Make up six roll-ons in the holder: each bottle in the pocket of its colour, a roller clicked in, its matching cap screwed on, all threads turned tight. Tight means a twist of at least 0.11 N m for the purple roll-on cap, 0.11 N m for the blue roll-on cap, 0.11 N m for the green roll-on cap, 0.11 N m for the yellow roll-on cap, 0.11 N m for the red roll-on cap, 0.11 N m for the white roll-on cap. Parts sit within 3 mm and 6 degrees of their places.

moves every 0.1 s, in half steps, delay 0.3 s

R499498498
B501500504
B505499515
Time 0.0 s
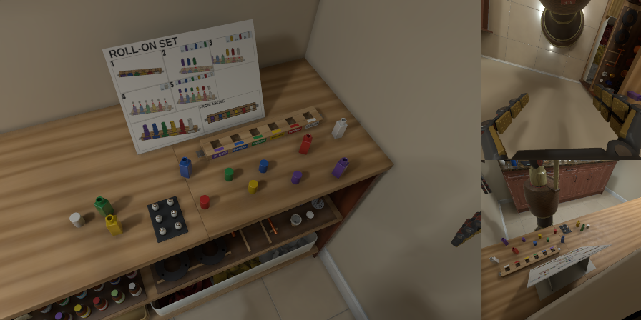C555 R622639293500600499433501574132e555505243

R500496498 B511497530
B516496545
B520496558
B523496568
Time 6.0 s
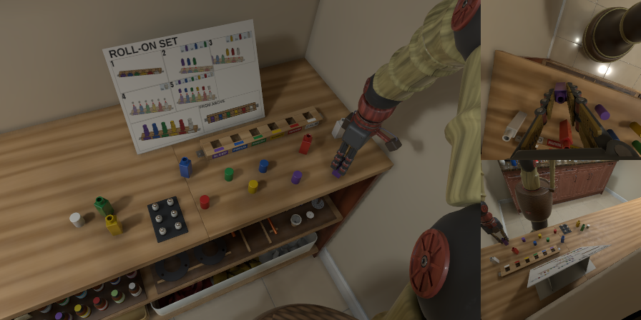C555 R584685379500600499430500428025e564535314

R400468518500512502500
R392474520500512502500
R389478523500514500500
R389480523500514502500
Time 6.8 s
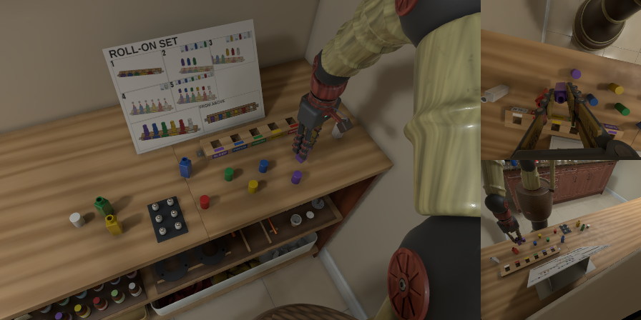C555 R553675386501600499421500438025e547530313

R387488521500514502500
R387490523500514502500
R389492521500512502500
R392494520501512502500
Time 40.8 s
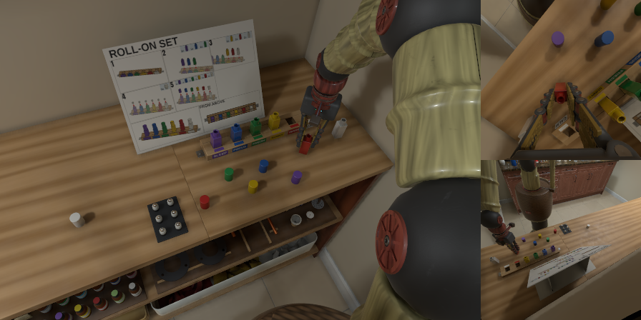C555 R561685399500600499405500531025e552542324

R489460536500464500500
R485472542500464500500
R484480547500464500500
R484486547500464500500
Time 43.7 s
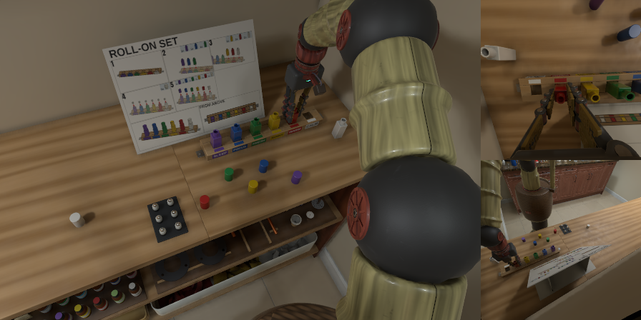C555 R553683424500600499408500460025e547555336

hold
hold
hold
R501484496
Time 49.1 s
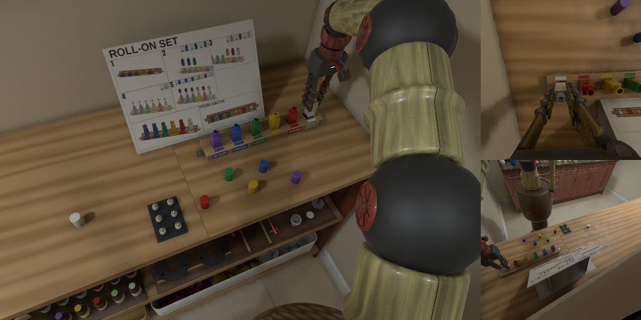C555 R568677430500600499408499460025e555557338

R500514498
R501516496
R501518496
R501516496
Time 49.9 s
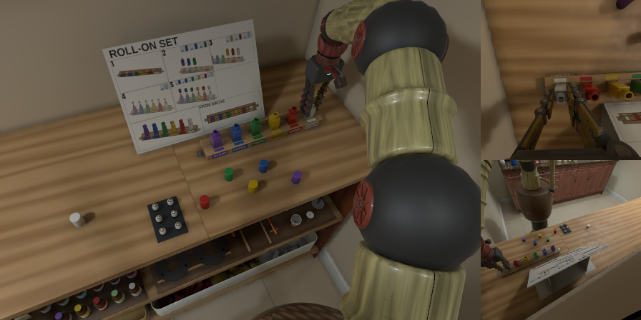C555 R567683430500600499408499460025e555561339

hold
R501498496500500500513
hold
hold
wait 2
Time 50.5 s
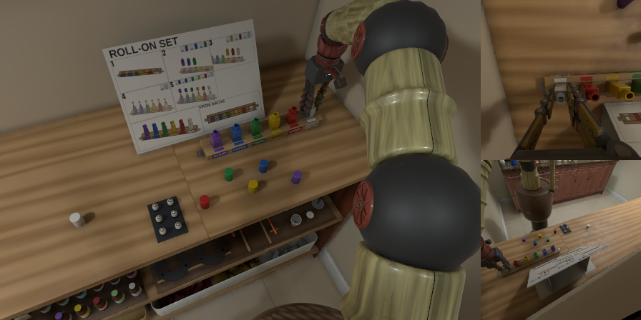C555 R567683431500600499408500460025e555561339

hold
hold
hold
hold
R500482498
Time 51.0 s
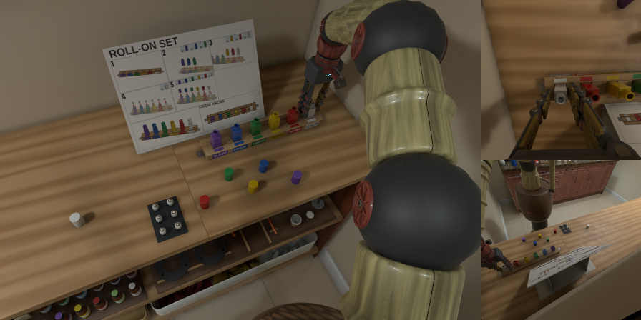C555 R567683430500600499408500460038e555561339

R500464498502500500489
R499432496
R495410488
R482392481
R468394471
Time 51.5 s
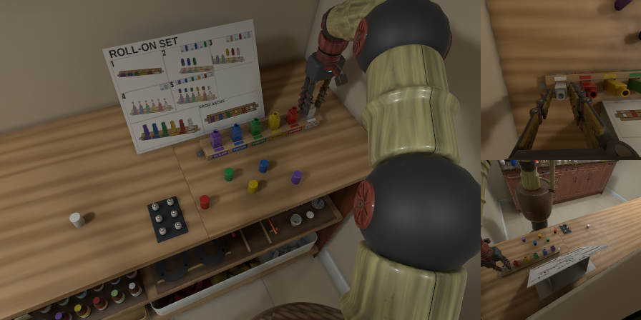C555 R567679431500600500408500460038e555559338

R449416456
R432444443
R418480432
R413504428
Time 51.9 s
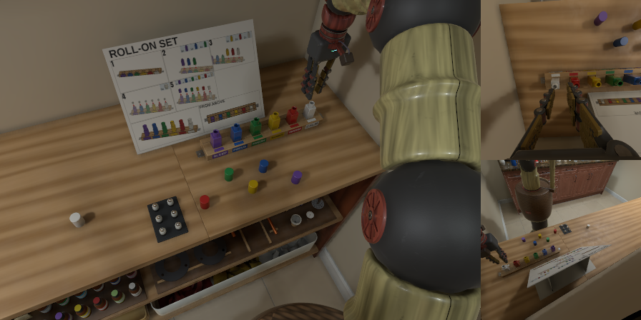C555 R564661428500600500408500460027e552546331

R412520424
R414520426498500501500
R414520426
R414520426
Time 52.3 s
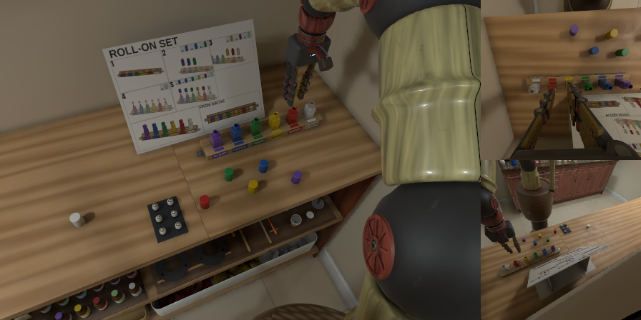C555 R546656413500600500408501460027e544534322

R414518426
R414520426
R414520426
R414520426
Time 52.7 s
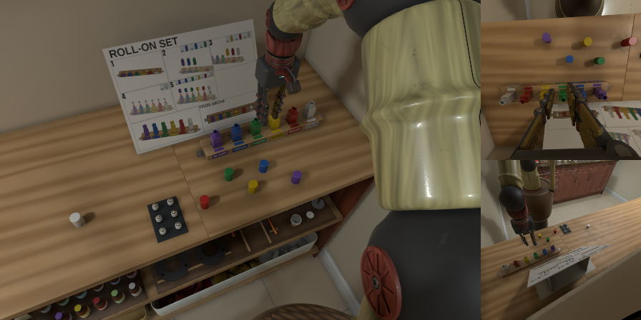C555 R527661399500600500408500460027e536529315

R414520426
R412520426
R412520426
R413520428500502502500
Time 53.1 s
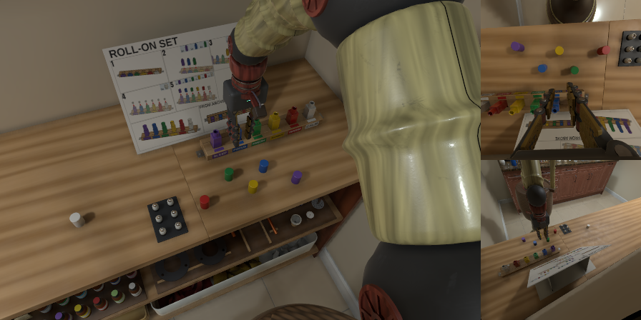C555 R509666384501600500408500460027e527526308

R414520426
R414520426
R413522428
R417526431
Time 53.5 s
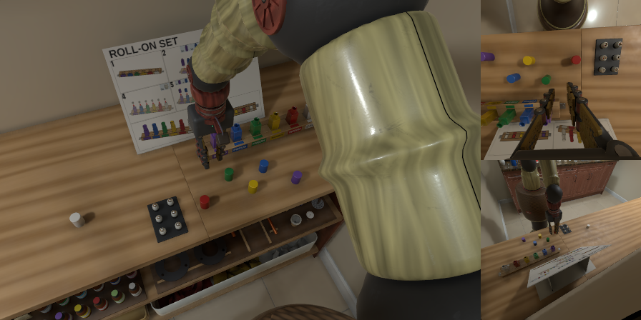C555 R493670371501600500408501460027e518525302

R429534438
R445538451
R468534471
R486526488
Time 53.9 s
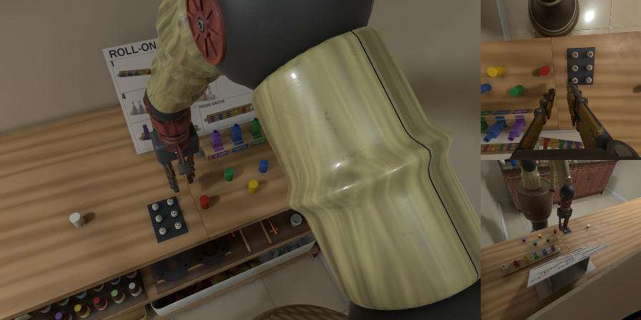C555 R472677355501600500408501461027e508526297

hold
R502502499
hold
hold
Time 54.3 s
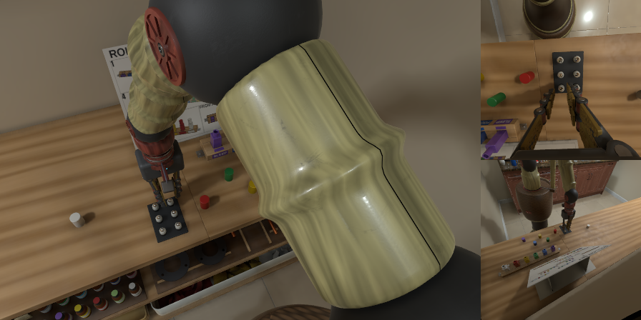C555 R466684350500600500408500461027e502530298

R500508498
R499522498
R500528498
R500524498500500500480
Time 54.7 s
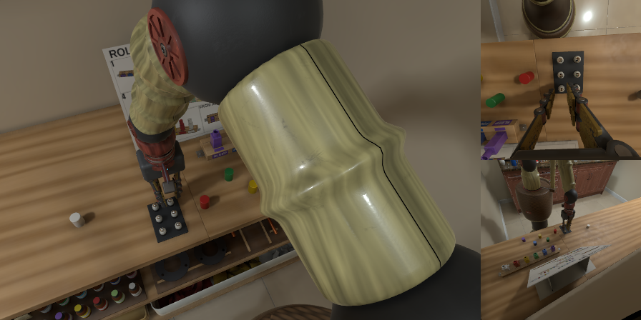C555 R466684350500600500408500461027e502530298

R500514500
R500504498
hold
R503498497
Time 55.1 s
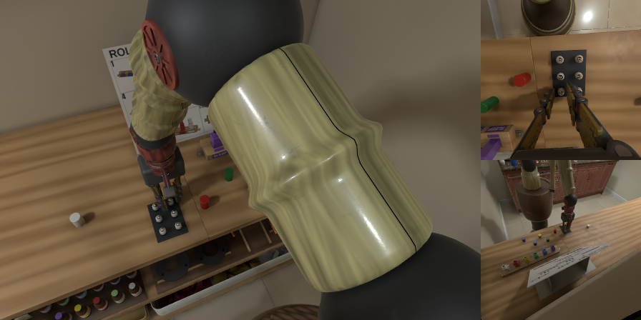C555 R466690350500600499408500461027e500534301

hold
hold
hold
hold
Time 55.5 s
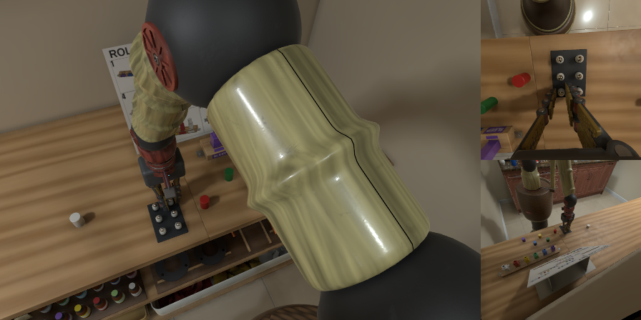C555 R466691350500600499408500461017e500534301

R501484496
R504470501
R513452520
R526444542
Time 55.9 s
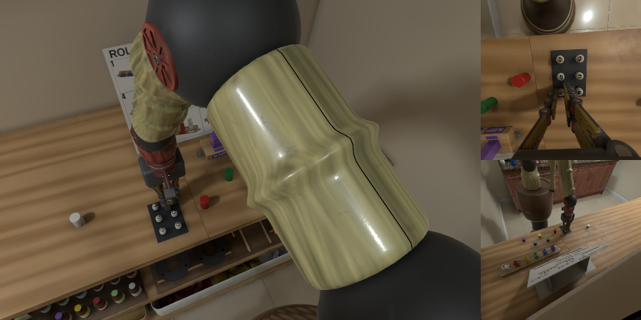C555 R466691351500600499408500461013e500534301

R539442564
R548450576
R551454583
R551456583
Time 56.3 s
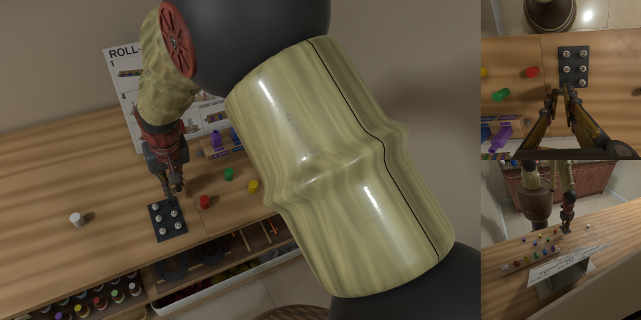C555 R470681356500600499408499461013e504530300

R550456585
R553460584
R554466586
R553470584
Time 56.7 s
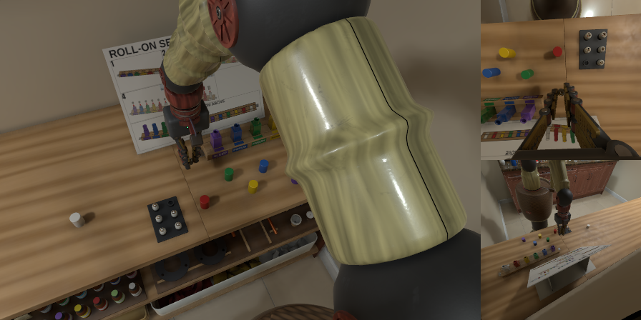C555 R480672374500600499408499461013e511529305

R545482574
R535494556
R521508530
R510512511
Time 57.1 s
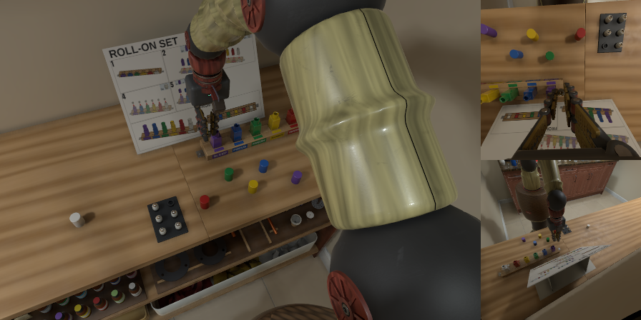C555 R490667390500600498408499461013e517531312

R502508499
R500500498
hold
R502498499
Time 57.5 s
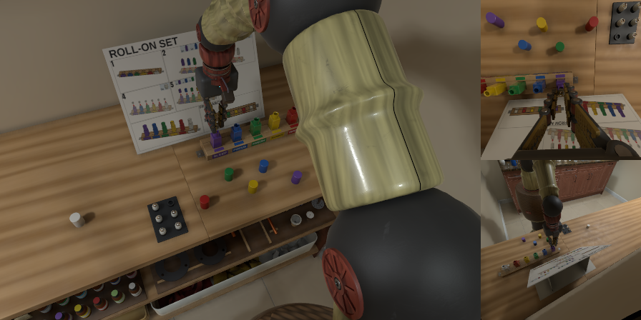C555 R494668398500600499408499461013e519535317

hold
hold
R501502496
R501510496
